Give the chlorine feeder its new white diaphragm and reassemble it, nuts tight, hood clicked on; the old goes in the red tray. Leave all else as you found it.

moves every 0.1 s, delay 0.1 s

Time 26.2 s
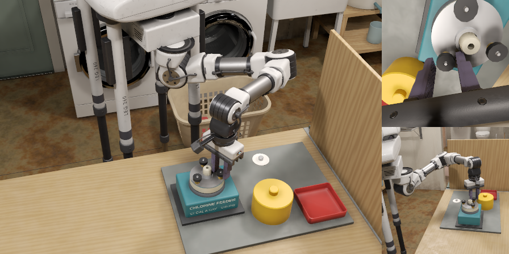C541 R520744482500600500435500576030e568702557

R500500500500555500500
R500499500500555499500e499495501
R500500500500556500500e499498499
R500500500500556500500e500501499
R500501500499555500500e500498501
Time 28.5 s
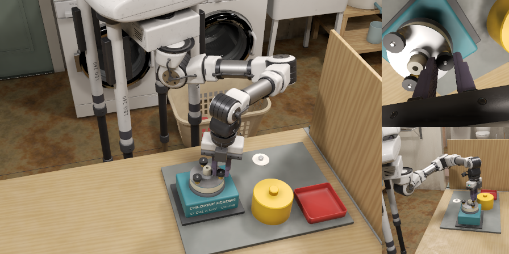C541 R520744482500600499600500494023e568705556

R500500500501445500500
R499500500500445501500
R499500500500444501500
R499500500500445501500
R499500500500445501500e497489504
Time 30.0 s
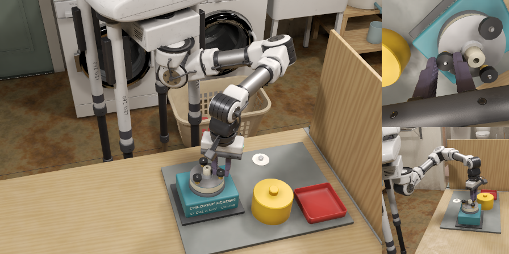C541 R520744482501600500400501510023e565692560

R500499499501445501500e501502500
R500500499500444501500e501502500
R500500499500444501500e502506499
R500500499500445501500e500501500
R500500499500445501500e500500500
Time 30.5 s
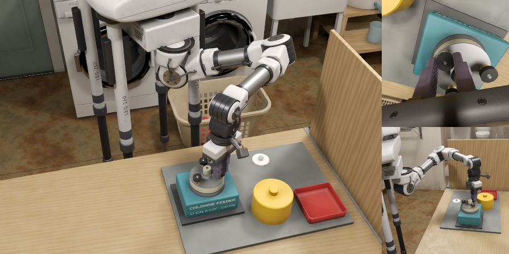C541 R520744482501600500441500419023e565692560

R500500499500444500500e500500500
R500500499500445500500
R500500500500445500500e498493502
R500500500500448500510e500498501
R500500500500467501507
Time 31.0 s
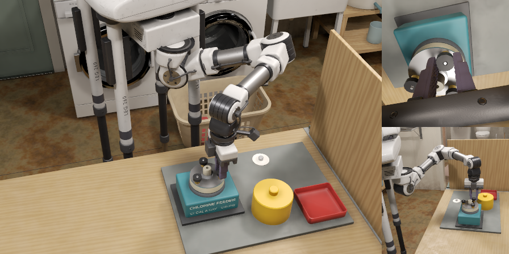C541 R520744482501600500540500408023e565690560

hold
hold
hold
hold
hold
hold
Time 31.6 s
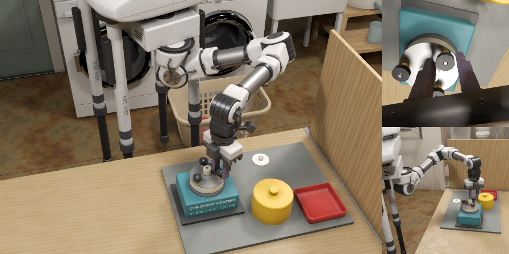C541 R520744482500600500564500423030e565690561

R500500500500523500500
R500500500500546499500
R500500499500554499500e506521494
R500500500500555500500
R500500500500555500500
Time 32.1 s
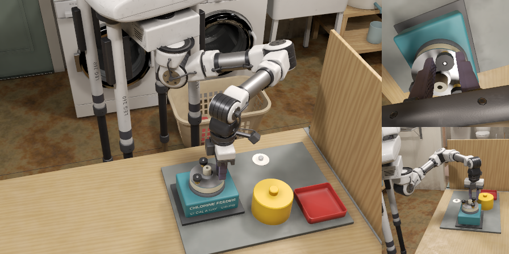C541 R520744482500600500506500400030e566695559

R500500500499555500500
R500500500499556500500e502509498
R500500500499555500500e500502499
R500500500500552499500
R500500500500547499480e500503498
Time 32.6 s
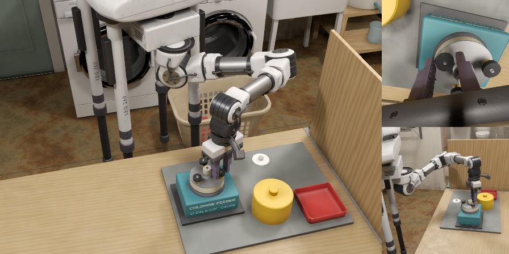C541 R520744482500600500417500444030e568702557

R500500500500531500500
R500500500500515500500
hold
R500500500500501500500
hold
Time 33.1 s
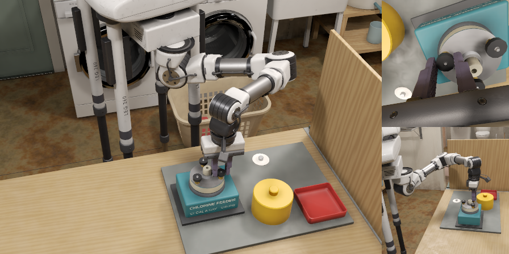C541 R520744482500600500402500480025e568703557

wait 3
R500500500500477501500
R500500500500454501500
R499500500500446500500
R499499500500445500500
R499499500500445501500
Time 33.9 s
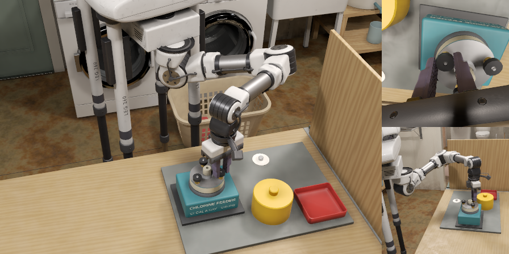C541 R520744482501600500426500433024e567698558

R499499500500445501500e495484504
R499499500500445501500e499495502
R499498500500445501500e498495501
R499498500501445501500
R500498500501448501500e495488502
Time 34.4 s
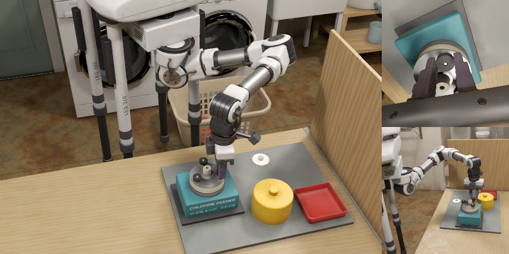C541 R520744482500600499520499402024e565691560

R500499499500467500500
hold
hold
hold
R500493500500502500500e501502500
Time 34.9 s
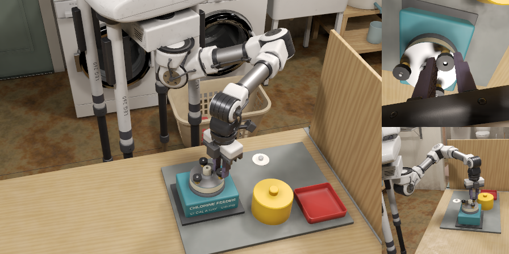C541 R520743482500600500564500423024e564687561

R500487501500508500500
R501486505500526500500
R503489513499544500500
R506492527499552500500
R509496539500554500500e516525528
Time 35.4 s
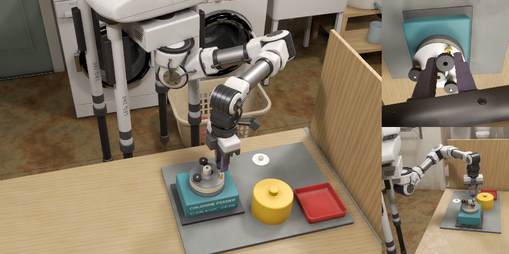C541 R520738485500600499532499405024e565690563

R511502546500554499500e516527536
R512510548500554499500e512520545
R511518547500554499500e506510551
R509526544500554500500e503515547
R507535537501554500500e503520542
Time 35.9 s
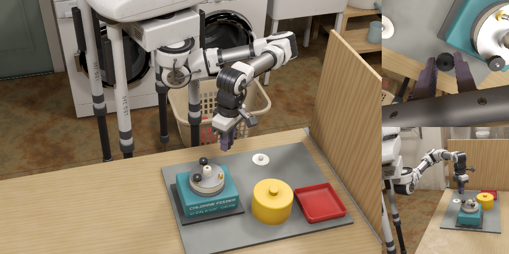C541 R526741508501600499436499423024e572700585

R506542529500554500500e503532533
R505546521500553499500
R503547514500553499500
R501541508500554499500
R500533504500551500500
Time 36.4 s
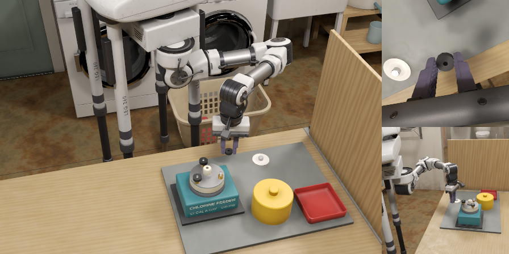C541 R529764523500600500401500512024e573719601

R500523501500535500500
R500515500499516500500
R500507500499505500500
hold
R500503500501500500500
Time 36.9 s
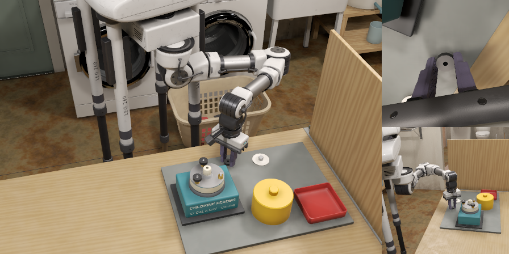C541 R529775524500600499421500561024e573728602

hold
hold
R500501500
R500500500500500500510
hold
hold
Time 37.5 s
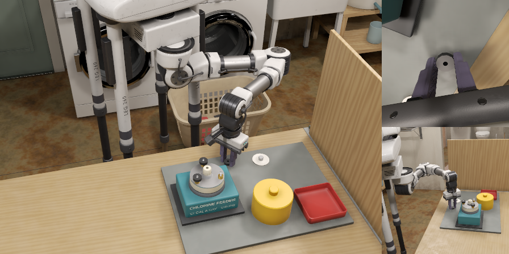C541 R529775524500600500421500562024e573727602

hold
hold
hold
R500489500500515500496
R500476500500532500500
R499463498500544499500
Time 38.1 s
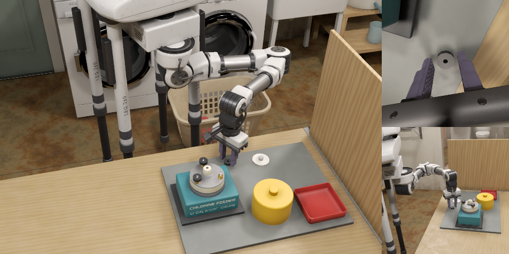C541 R529771524500600500432500573034e573726602

R497456495500550499500e500459492
R492454488500552500500e499452485
R487455482500553500500e497456475
R481461474500553500500e497466463
R477467468500553500500e495469456
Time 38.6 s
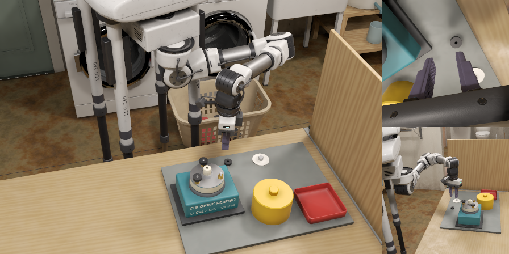C541 R524748518500600500519500598030e573708594

R473475464500553500500e495483447
R472483462500553500500e493494442
R474491464499553500500e490493451
R478497470499552500500e490498459
R485503481499552500500e493499475
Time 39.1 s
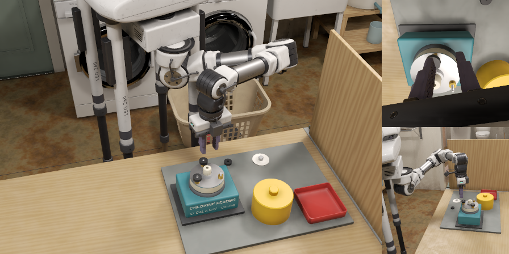C541 R511737498500600500593500537030e569698567

R492507490499549500500e497503487
R498505496499531500500
R500502499500511500500
hold
hold
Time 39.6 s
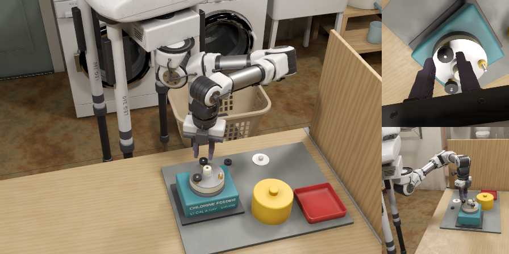C541 R508739494500600500598500481030e568700559

R500505500500510500500
R500511500500521500500
R500513500499525500500
R500511500499523500480
R500507501500515500500
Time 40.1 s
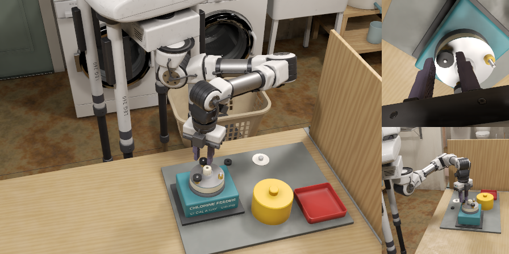C541 R508744494500600500588500453030e569705558

hold
hold
R500500500
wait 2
R500500500500477500500
R500500500500454500500
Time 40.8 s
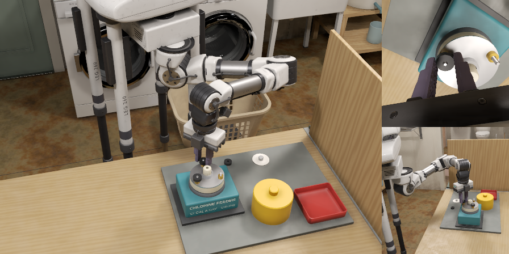C541 R508745494500600500586500449025e569707558

R500500500501445500500e497476509
R500500500501445500500
R500500500501444500500
R500500500501444501500
R500500500501445501500e497486505
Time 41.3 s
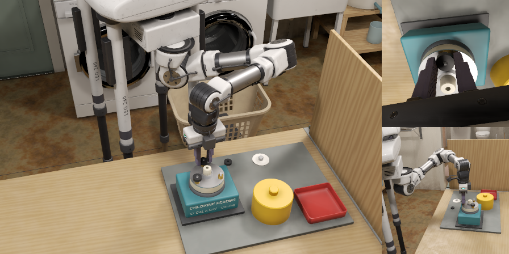C541 R508745494500600500588500547025e567696562

R499500500500445500500e498493502
R499500500500445500500e501502500
R499500500501445501500e500499501
R499500500501445501500e500501499
R499500500501445500500e499497500
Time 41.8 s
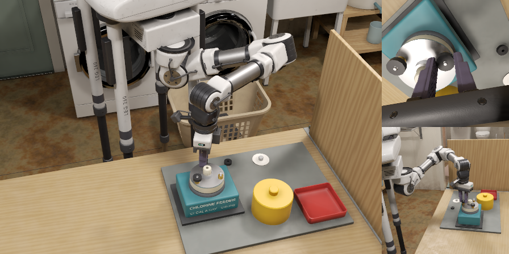C541 R508745495500600500494500600025e566692563

R499500500501445500500e500501498
R499500500501444501500e500501499
R499500499501444501500e501503499
R499500499501445501500e500499500
R499500499500445501500e500501499
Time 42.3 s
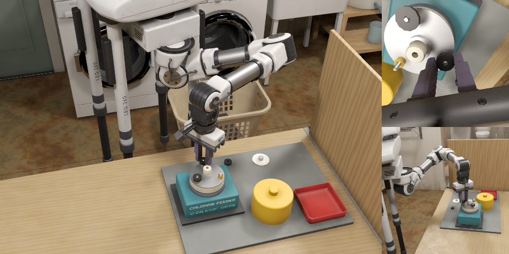C541 R508745495501600500416501554025e566692563

R499500499500445501500e502505499
R500500499500445501500e501502500
R500500499500445501500e501501501
R500500499500444501500e500500501
R500500499500444501500e501505499
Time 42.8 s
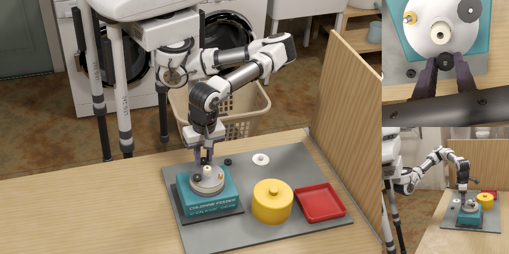C541 R508745495501600500410501456025e566692563

R500500499500445501500e500499501
R500500499500445501500e501501501
R500500499500444501500e500497503
R500500499500444501500e501502501
R500500499500445500500e499496502
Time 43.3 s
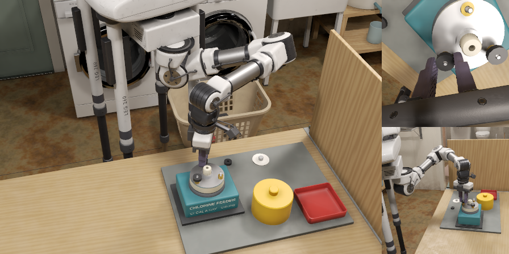C541 R508745495500600500493500400025e566691563

R500500500500449500510
R500500500500468500505
R500500500500488500500
hold
hold
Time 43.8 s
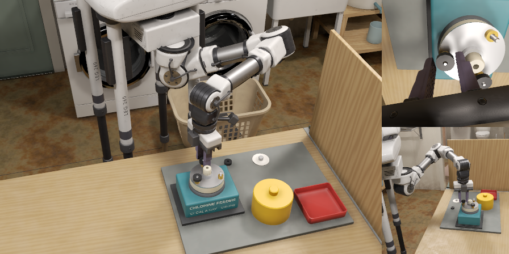C541 R508745494500600500551500414030e564687565

hold
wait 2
R500500500500523500500e505513496
R500500500500546500500
R500500500500555500500
R500500500499555499500e506525491
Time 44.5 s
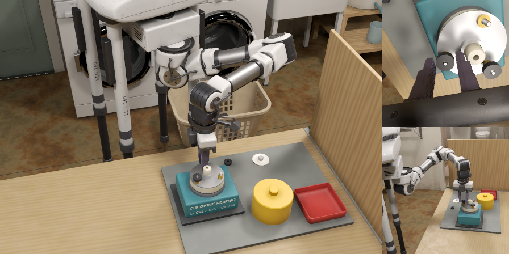C541 R508745494500600500509500400030e566692563

R500500500499555499500
R500500500500555500500
R501501500500555500500e501508497
R500500500499555500500
R500500500499555500500e499498500
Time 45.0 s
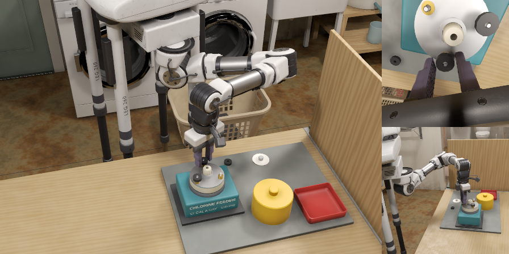C541 R508745494500600500419500441030e568702560

R500500500500556500500e500498500
R500500500500556499500e500496501
R500500500499555500500e500503499
R500500500499555500500e500501500
R500500500500555500500e500501499
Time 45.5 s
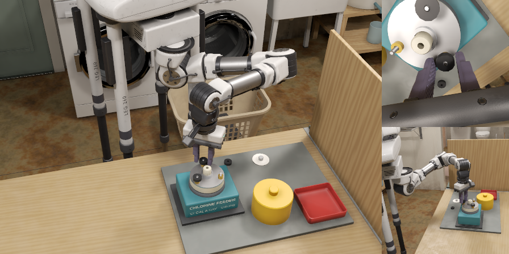C541 R508745495500600500408500540030e569702559

R500500500500555500500e499497500
R500500500499555500500e500500501
R500500500499555500500e500499501
R500500500500555500500e500501499
R500500500500555500500e499497500
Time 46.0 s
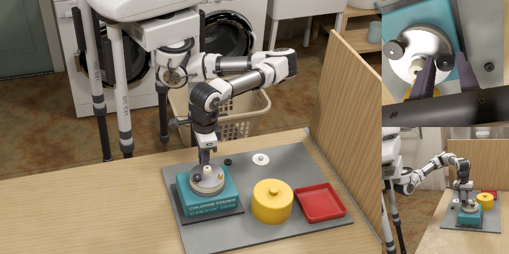C541 R508745495500600500488500599030e569702560

R500500500499556500500e499499500
R500500500499556500500e500504498
R500500500500555500500e500501499
R500500500500555499500e500500499
R500500500499555499500e500498501
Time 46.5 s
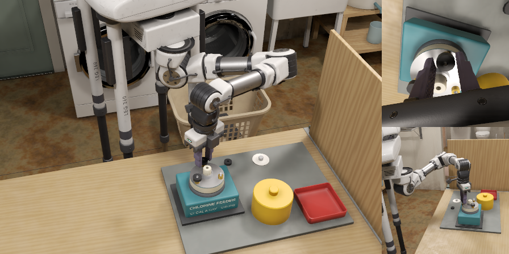C541 R508745495500600500585500552030e568703559

R500500500499555500500e501505499
R500500500500555500500e500499500
R500500500500553500500e499499499
R500500500500547500480
R500500500499531500500
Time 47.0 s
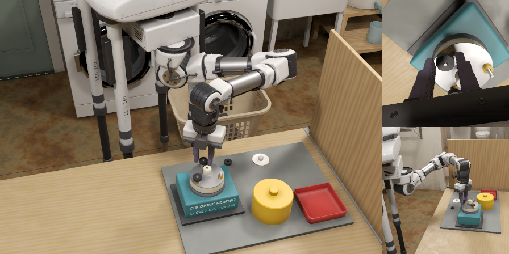C541 R508744495500600500594500465030e569703559

R500500499499515500500
R500500500
hold
hold
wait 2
R500500500501477500500
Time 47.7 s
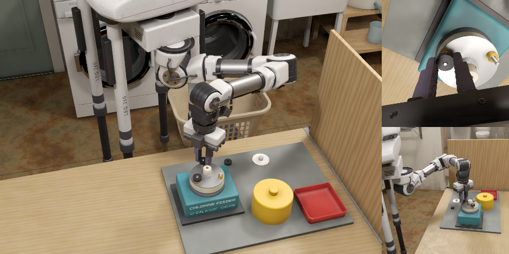C541 R508745494500600499584500446023e569706558

R500500500501454500500
R500500500501446500500
R500500500501445500500
R500500500501445500500e494474508
R500500500501445500500
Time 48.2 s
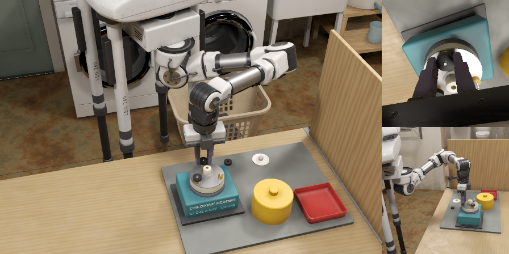C541 R508745494500600500596500528023e568698561

R500500500501445501500e498491504
R500500500501445501500e500499501
R499500500501445500500e500501498
R499500500500444500500e499498500
R499500500501444501500e500500500
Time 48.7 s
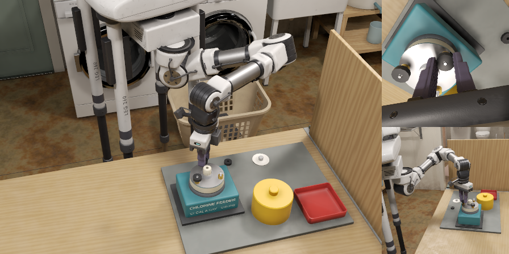C541 R508744495500600500525500597023e566692563

R499500500501445501500e501503499
R499500500501445501500e500501499
R499500499501445501500e500501499
R499500499501445501500e500499500
R499500499500445501500e501504498
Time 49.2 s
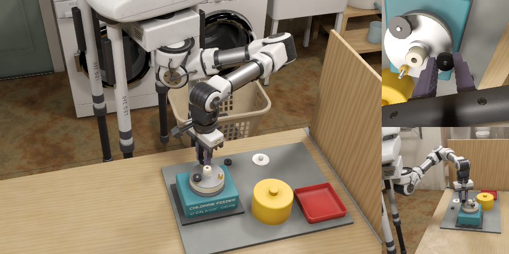C541 R508744495500600500429500571023e566692563

R499500499500444501500e500500500
R499500499500444501500e500502499
R500500499500445501500e500502500
R500500499500445501500e501503500
R500500499500445501500e500499501
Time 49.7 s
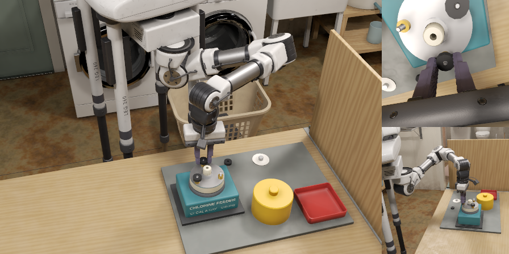C541 R508744495501600500403501475023e566692563

R500500499500445501500e500501500
R500500499500444501500e501504499
R500500499500444501500e501502500
R500500499500445501500e500501500
R500500499500445501500e499498501
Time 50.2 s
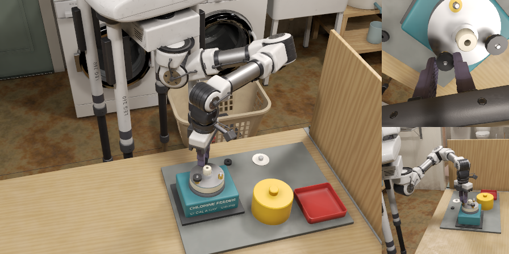C541 R508744495500600500473500404023e566692563

R500500499500445501500
R500500500501448501510e494481506
R500500500501467500507
hold
hold
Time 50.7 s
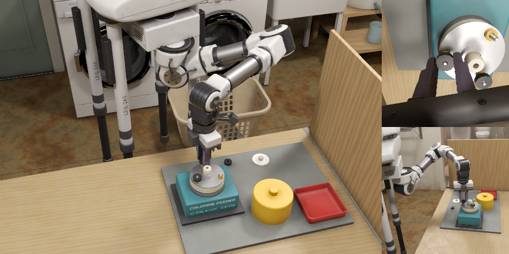C541 R508744494500600500550500414030e564686565

R500499500500500500500
hold
hold
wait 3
R500501500500523500500
R500501500500546500500
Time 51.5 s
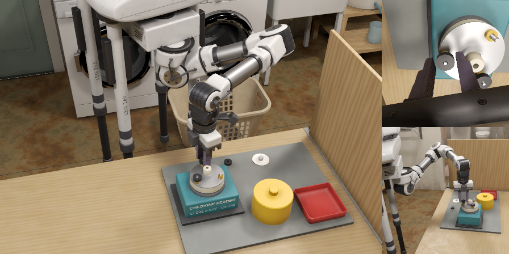C541 R508744495500600500551500414030e564686565

R500500500500555500500e508528490
R501500500499555500500
R500500500499555500500
R500500500499555500500
R500500500500555499500e502512494
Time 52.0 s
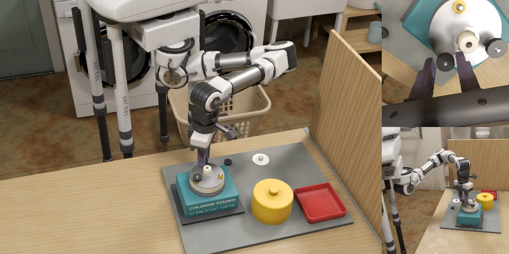C541 R508744494500600500459500409030e568698561

R500500500500555499500e501505497
R500500500500555500500e500499500
R500500500499555500500e500500501
R500500500499556500500e501504500
R500500500500556500500e500501499
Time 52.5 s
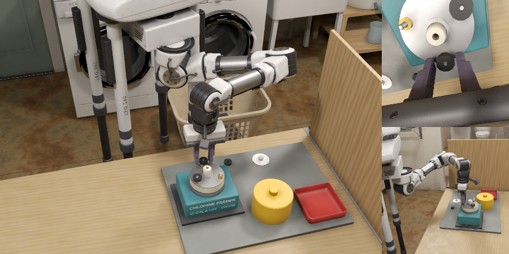C541 R508744494500600500401500489030e568702560

R500500500500555500500e500501499
R500500500499555500500e500498502
R500500500499555500500e500500501
R500500500500555500500e499497500
R500500500500555500500e500501499
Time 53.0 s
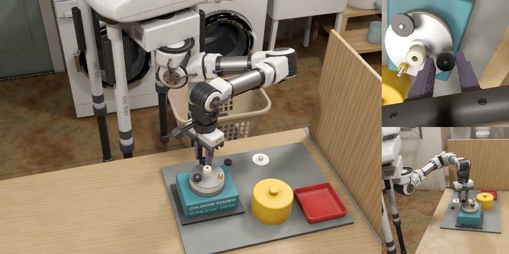C541 R508744495500600500440500580030e569702560

R500500500499555500500e500499501
R500500500499556500500
R500500500500555499500e500499499
R500501499500555499500e499499498
R500500500500555500500e499496501
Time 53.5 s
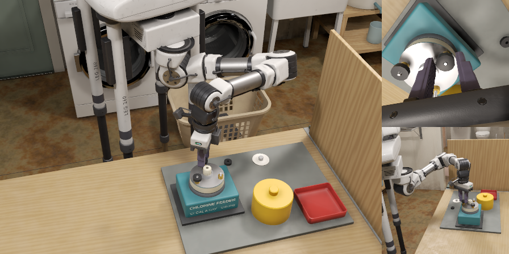C541 R508744494500600500539500592030e569703559

R500500500499555500500e500501500
R500500500499555500500e500497502
R499500500500556500500e500501499
R500500500500555500500
R500500500499552500500
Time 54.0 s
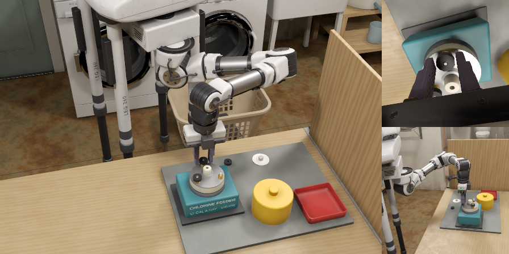C541 R508744494500600500599500513030e568702559

R500500500499547500480
R500500500500531499500
R500500500500515499500
hold
R500500500500501500500
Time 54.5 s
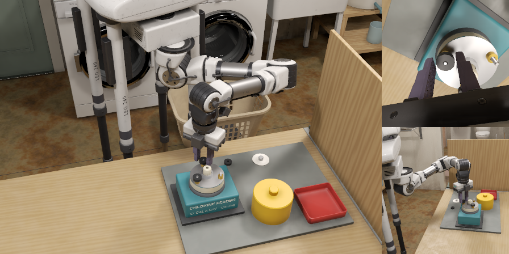C541 R508744494500600500585500447030e569710556

hold
hold
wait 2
R500500500500477500500
R500500500500454501500
R500500500501446501500
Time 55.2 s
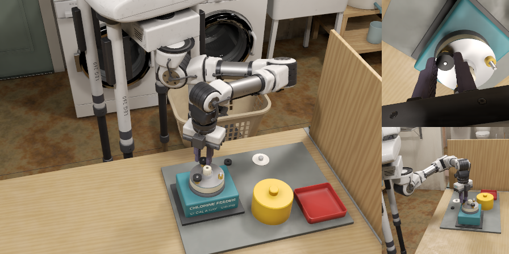C541 R508744494500600500594499467024e569709557

R500500500501445501500e497476509
R500500500501445501500
R500500500500445501500
R500500500500445501500
R499500500501445501500
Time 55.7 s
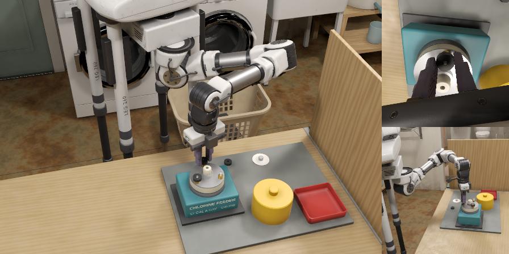C541 R508744494501600500577500564024e567696561

R499500500500444501500e498492503
R499500500500444501500e501504499
R499500500500445501500e500502500
R499500500500445501500e500500501
R499500500500445501500e499499500
